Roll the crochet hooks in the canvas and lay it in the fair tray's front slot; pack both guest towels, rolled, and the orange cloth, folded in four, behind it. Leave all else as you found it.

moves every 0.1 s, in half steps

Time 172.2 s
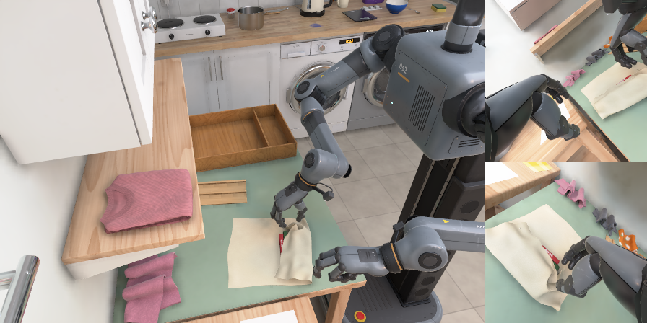C539 R527703425514599502402514488035t517521623i526573624m506573624r487540567e551647519 L546687369458591503591542493060t517492623i527416625m506416625r487459567e677647364

R503494510499504508500t500493500i501507500m500507500
R503496510499504508500t500497500i500502500m500502500
R503498508499504508500t500494500i501506500m500506500
R505500508501504508500t500498500i500502500m500502500
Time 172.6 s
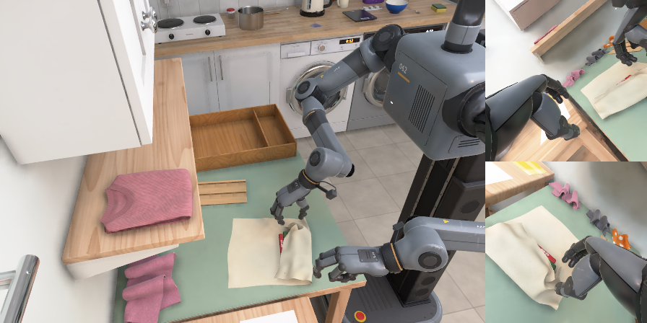C539 R528702427508600501401508490045t516516623i526578624m506578625r487540567e552648521 L546687369458591503591542493060t517492623i527416625m506416625r487459567e676647364

R505504506501504508500t500496500i500504500m500504500
R504508504499504506500
R504510504499504506500
R505510506501504508500
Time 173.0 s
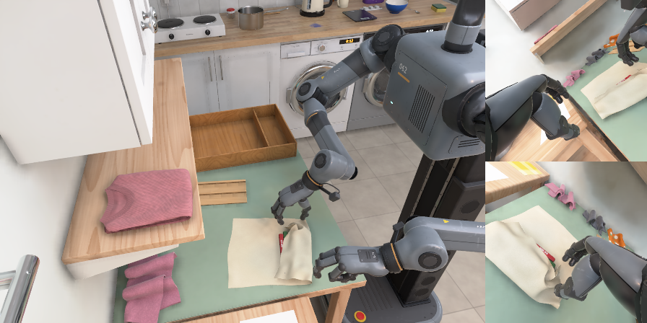C539 R529704428503600500400503494050t516513623i527580624m506581625r487540567e553649521 L546687369458591503591542493060t517492623i527416625m506416625r487459567e677647364

R506512503501504506500e502502498
R504514502498504504500e502500498
R502516500
R502520502
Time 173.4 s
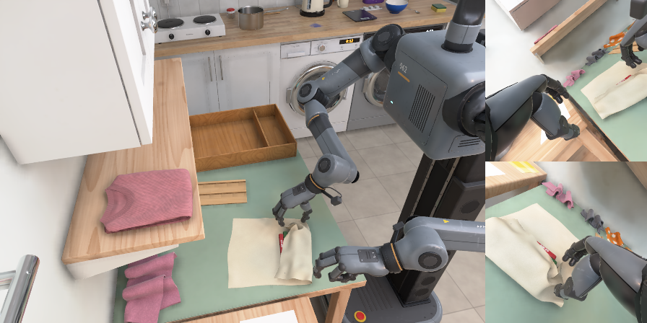C539 R529707429500600500400500496051t516513623i527580624m506581625r487540567e554650521 L546687369458591503591542493060t517492623i527416625m506416625r487459567e676647364

R500518502
R500516500
R500514500
R500512500
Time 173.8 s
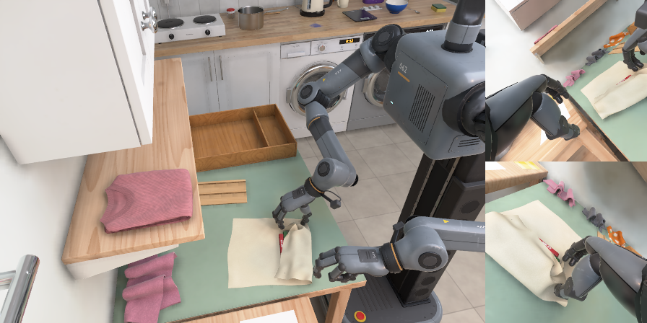C539 R529711429500600500400500496051t516513623i527580624m506581625r487540567e555651520 L546687369458591503591542493060t517492623i527416625m506416625r487459567e676647364

R500508500
R500506500
hold
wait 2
Rt501504500i500499500m500499500
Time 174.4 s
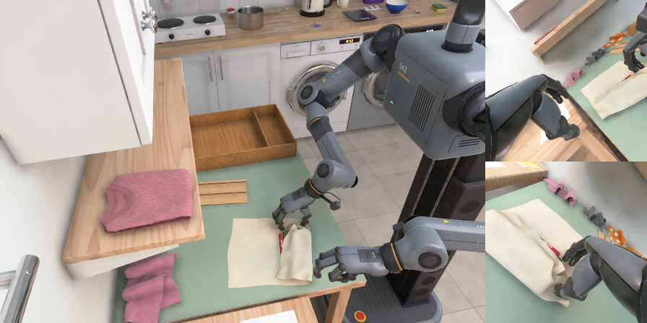C539 R529712429500600500400500496051t516513623i527580624m506581625r487540567e555651520 L546687369458591503591542493060t517492623i527416625m506416625r487459567e676647364

Rt501510500i500496500m500496499r500500498
Rt501515499i499493500m500493499r500500497
Rt501514499i499493500m500493499r500500497
Rt501514497i499491499m500492499r500500497
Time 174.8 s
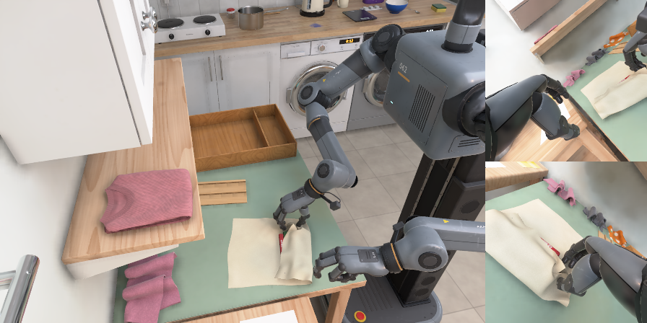C539 R529712429500600500400500496028t518529622i526573624m506573623r487540564e555651520 L546687369458591503591542493060t517492623i527416625m506416625r487459567e676647364

Rt500507498r500500497
Rt500501500m500496500r500500497
Rt499497501i500499500r500500497
Rt499497502
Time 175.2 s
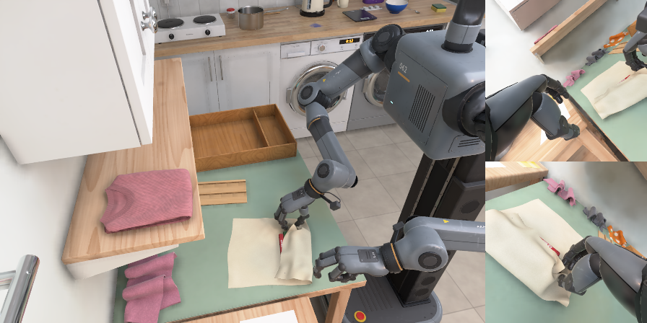C539 R529712429500600500400500496020t517531622i525568624m506568623r487540559e555651520 L546687369458591503591542493060t517492623i527416625m506416625r487459567e677647364

Rt500497502m500500501r500501498
Rt500503500i500498500m500498500r500501500
Rt501509498i500495500m500495499r500501500
Rt501516495i499491499m500491498r500501499
Rt501515495i499491498m500491498
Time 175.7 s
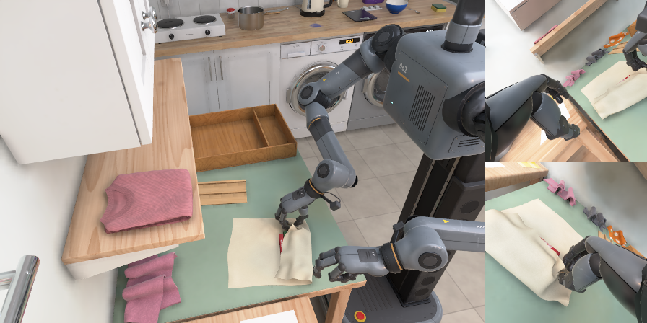C539 R529712429500600500400500496008t518539621i525563624m506563623r487542559e555651520 L546687369458591503591542493060t517492623i527416625m506416625r487459567e677647364

Rt501514494i499491497m500491497r500501498
Rt501508497m500494498
Rt501509497i499493498m500496499
Rt502509497i499492498m500497500
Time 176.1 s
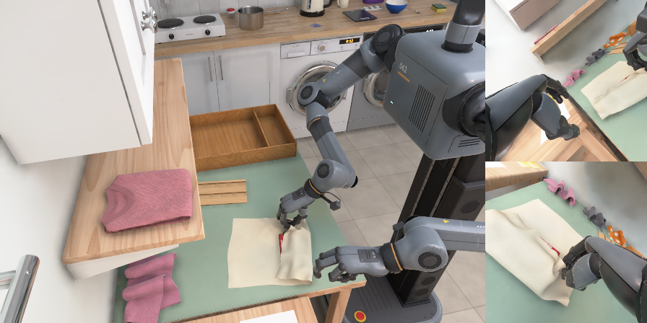C539 R529712429500600500400500496000t518547618i525559623m506555620r486543557e555651520 L546687369458591503591542493060t517492623i527416625m506416625r487459567e677647364

Rt502510496m500497499
Rt502511496i499490497m500496499
Ri499489497m500496499
Rt502511495m500496499
Rt502512494i499488496m500495498
Rt502513494i499488496
hold
Ri499488496
Rm500495498
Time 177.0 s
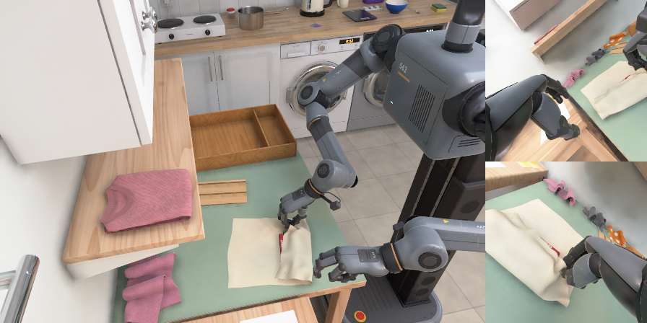C539 R529712429500600500400500496000t517547619i524558624m506552621r486543557e555651520 L546687369458591503591542493060t517492623i527416625m506416625r487459567e676647364

hold
Rt503514494
hold
Ri499488496m500495498
Ri499487495
Rt503514493m500494497
Rt503515493
hold
R502496500
R502492500500498500500
R504488502502496500500i499486495
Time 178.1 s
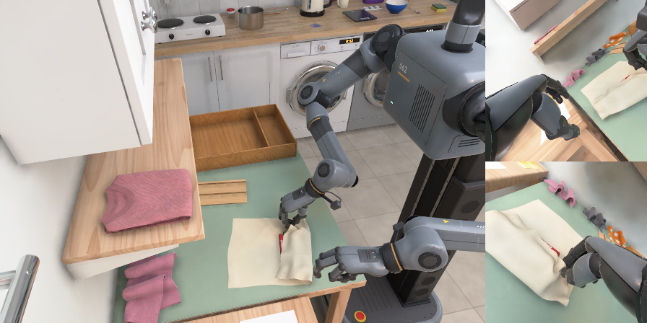C539 R530711429500600500400500495000t517548620i524558625m506551622r486543557e555651521 L546687369458591503591542493060t517492623i527416625m506416625r487459567e677647364

R504486502502496500500
R504484502500496500500
R508480499500496500500m500494497
R510478499500494500500
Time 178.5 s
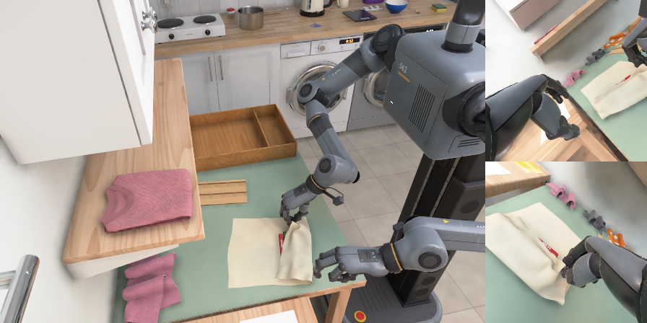C539 R531707429500600500400500492000t517548620i524558625m506551622r486543557e555650522 L546687369458591503591542493060t517492623i527416625m506416625r487459567e677647364

R512478499500494500500
R514480501500494500500e490490505
R516480500500492500500
R518482500500492500500
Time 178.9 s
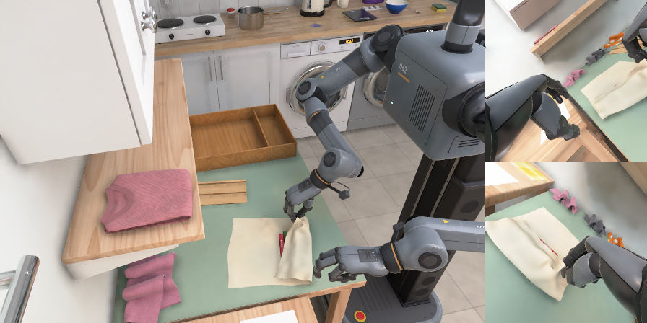C539 R534703429500600500401500486000t517548620i524558625m506551622r486543557e553648523 L546688369458591503591542493060t517492623i527416625m506416625r487459567e677647364

R520486500500492500500
R522488500500492500500
R524490501502492500500
R524494501502492500500
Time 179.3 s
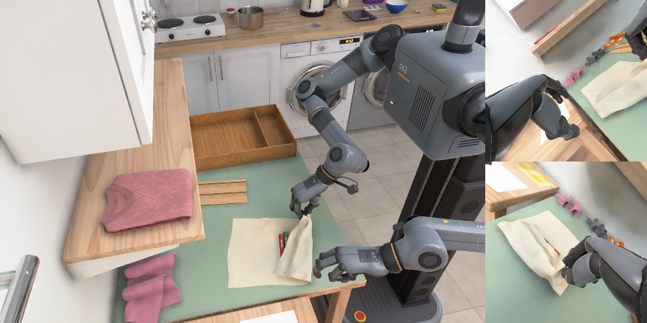C539 R539700429500600501402500480000t517548620i524557625m506551622r486543557e553648524 L546687369458591503591542493060t517492623i527416625m506416625r487459567e677647364

R522498500500492500500
R520500500500492500500
R520500500500494498500
R516500500500496498500
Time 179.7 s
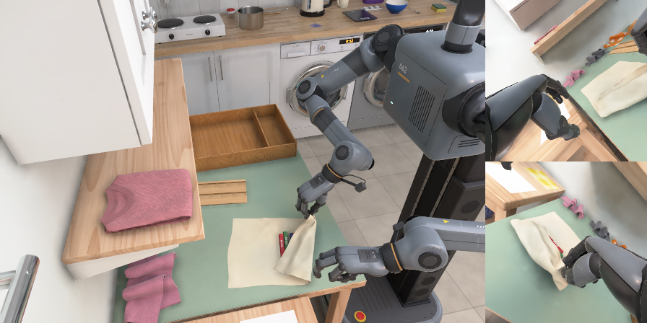C539 R543700429500600501403500475000t517548620i524557625m506551622r486543557e554648525 L546687369458591503591542493060t517492623i527416625m506416625r487459567e677647364

R512502501500496500500
R508502501
R506500499500498500500
hold
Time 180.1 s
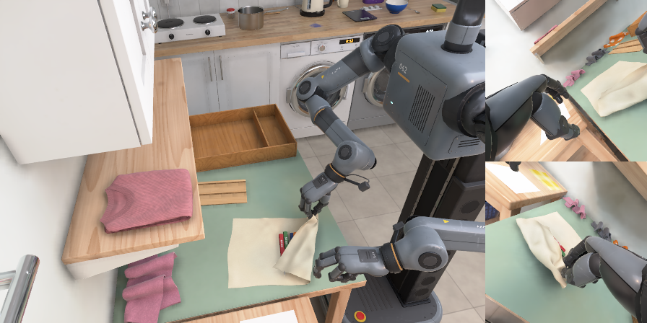C539 R545700429500600501404500473000t517548620i524557625m506551622r486543557e554649525 L546687369458591503591542493060t517492623i527416625m506416625r487459567e677647364

hold
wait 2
R502500502498498500500
R506500501498498502500
R512502503498496502500
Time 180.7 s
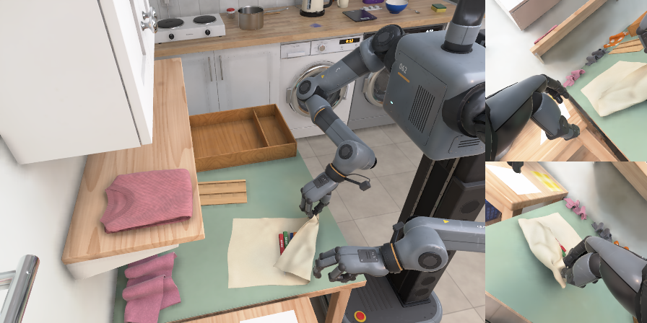C539 R546700429499600500404499472000t517548620i524557625m506551622r486543557e554649526 L546687369458591503591542493060t517492623i527416625m506416625r487459567e677647364

R516502502498494504500e498494504
R519504504498492504500
R519504504498492504500
R521506506498492504500
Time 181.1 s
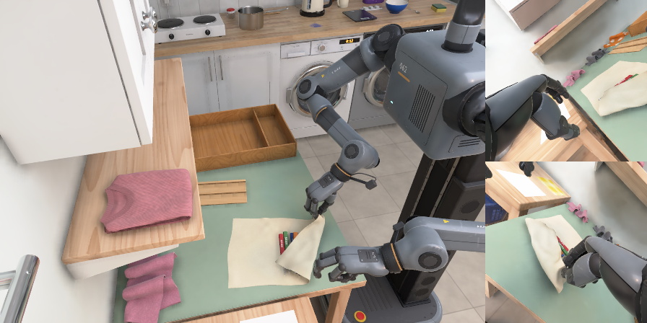C539 R550701430497600499406496467000t517548620i524557625m506551622r486543557e554648527 L546688369458591503591542493060t517492623i527416625m506416625r487459567e676647364

R523506504496490504500
R520508502496490504500
R521510504499492506500
R516510502498492504500
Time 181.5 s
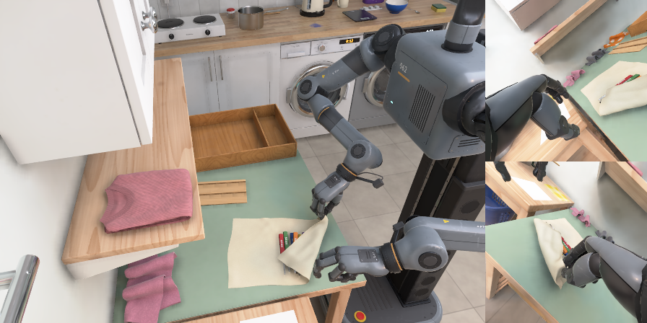C539 R554702430492600496409492460000t517548620i524557625m506551622r486543557e555649529 L546687369458591503591542493060t517492623i527416625m506416625r487459567e676647364

R514510501498494502500
R508508501498496502500
R506504501500496502500
R504502502
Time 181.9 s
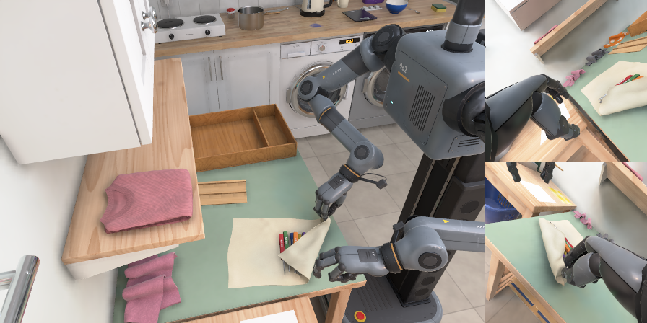C539 R557704430491599495410490457000t517548620i524557625m506551622r486543557e556649530 L546687369458591503591542493060t517492623i527416625m506416625r487459567e676647364

hold
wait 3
Li500499500
Lt500505501i501494501m500510498
Lt499512500i501486501m500529482
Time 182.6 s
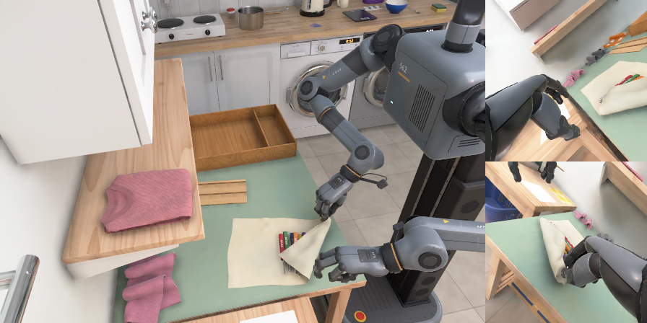C539 R557704430491599495411490457000t517548620i524557625m506551622r486543557e556649530 L546687369458591503591542493062t517495624i527411625m506422623r487459567e676647364

Lt500518499i502485500m500535464
Lt500516498i501487498m500526461
Lm500512474
Lm500504489
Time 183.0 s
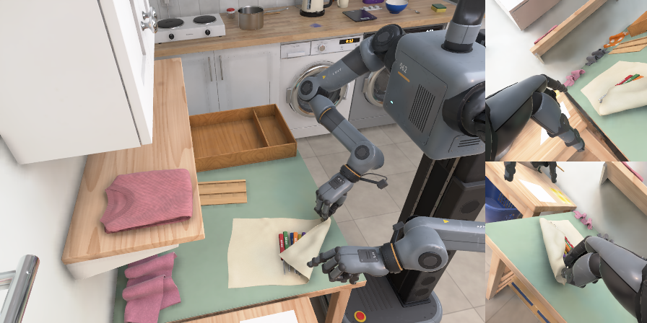C539 R557704430491599495411490457000t517548620i524557625m506551622r486543557e556649530 L546687369458591503591542493070t517512622i529395624m506456581r487459567e676647364

Lm500502493
Lm500500495
L500500502t500499500
L498500504500502498500
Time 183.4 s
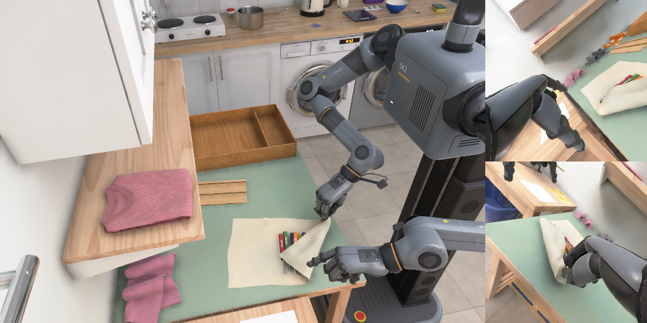C539 R557704430491599495411490457000t517548620i524557625m506551622r486543557e556649530 L546688369459591503591541493070t517512622i529395624m506456575r487459567e677647364

L495498509497506494500t500498501i500502501
L493498511497508492500
L493498513497510490500t500497501i499504501
L492496517497512488500t500497501
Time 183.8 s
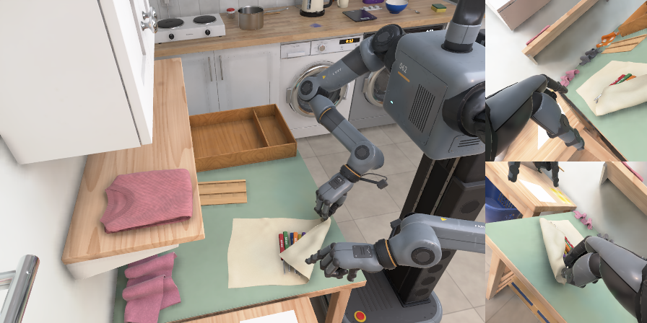C539 R557704430491599495411490457000t517548620i524557625m506551622r486543557e556649530 L545687372465594503593535486065t517510623i528400625m506456575r487459567e673645359

L490496521497514486500t500494501i500503500
L486494524494516484500t500495501
L485496526494518484500t500490502i500504501m500500498r500500498
L487496526496518482500t500496500i500498499m500501500r500501500
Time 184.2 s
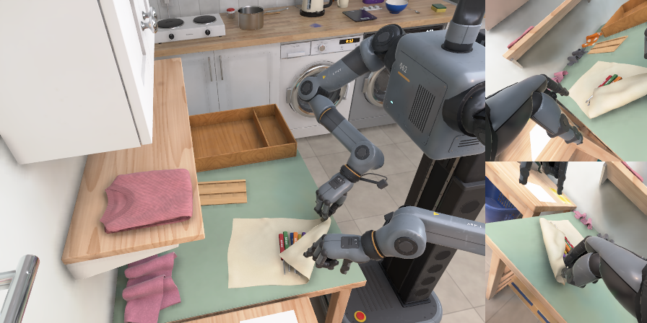C539 R557704430491599495411490457000t517548620i524557625m506551622r486543557e556649530 L542687377476597503594524474054t517502625i528407627m506456574r487459566e664641348

L487496526494518483500i500503498m500500501
L487496528494518483500t500500499i500503498m500500501r500500501
L487496526496518482500t500498499
L487494526496518482500t500497500
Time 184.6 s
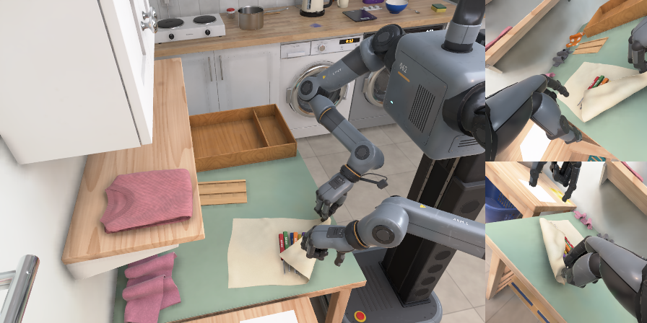C539 R557704431491599495411490457000t517548620i524557625m506551622r486543557e556649530 L540686383490600501591510460050t517499624i527410625m506456575r487460567e651635339

L487496526494518484500t500492500i500503500
L487496528494518484500t500495500i500504500
L487496528494518483500t500491500i499509500
L487496528494518483500t500497500i500503500m500500499
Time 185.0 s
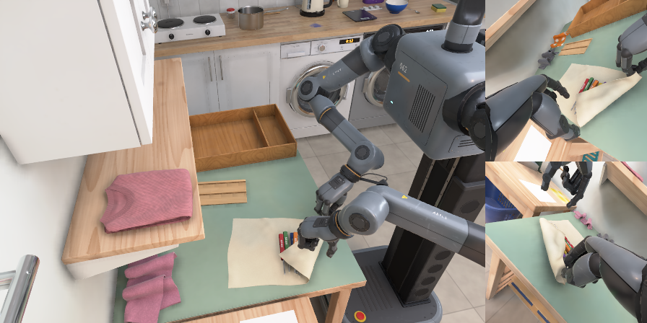C539 R557704430491599495411490457000t517548620i524557625m506551622r486543557e556649530 L537685388503600496585496448038t517491624i527417625m506456575r487460567e637633335

L489500529494518484500t500489499i499511499m500500497r500500498
L491506533493520487500t500499500i500503500m500499500r500501500
L493510533489520487500t500498500i500502500m500500501r500500501
L496510535489518489500t500494500i499507499m500500501r500500499
